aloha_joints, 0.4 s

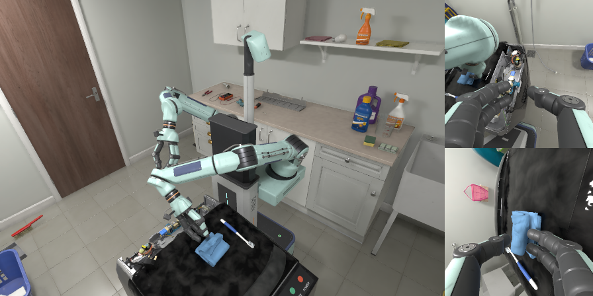R joints 7 -68 146 58 21 151 -17, -572 -185 1044, 6 -75 -66, -3 66 -75, 30, tips 0 -27 176, 15 26 178, -15 26 178. L joints -51 -46 82 114 57 78 17, -497 140 1189, -55 -29 -79, -28 95 -15, 30, tips 0 27 176, 15 -25 178, -15 -26 178. Torso joints 540. Camera -961 -733 1869, 59 60 -54, 69 -73 -6
[-0.898, -0.811, 1.428, 1.981, 0.991, 1.357, 0.296, 0.20, 0.000, 0.027, 0.176, 0.015, -0.025, 0.178, -0.015, -0.026, 0.178, 0.127, -1.188, 2.548, 1.006, 0.374, 2.635, -0.304, 0.20, 0.000, -0.027, 0.176, 0.015, 0.026, 0.178, -0.015, 0.026, 0.178, 0.540]

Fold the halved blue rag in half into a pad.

[-0.898, -0.811, 1.429, 1.981, 0.991, 1.357, 0.296, 0.20, 0.000, 0.027, 0.177, 0.015, -0.025, 0.178, -0.015, -0.025, 0.178, 0.130, -1.170, 2.476, 0.967, 0.353, 2.607, -0.271, 0.20, 0.000, -0.027, 0.176, 0.015, 0.026, 0.178, -0.015, 0.026, 0.178, 0.540]
